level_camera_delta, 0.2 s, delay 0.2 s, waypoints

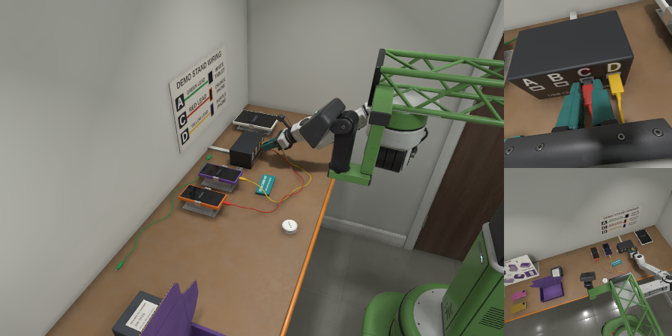R 56 854 1277, -75 58 30, 37 0 93, 16. Base. Camera 1740, 0 61 79, 100 1 0

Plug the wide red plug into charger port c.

R487500504500499500484 B500500500
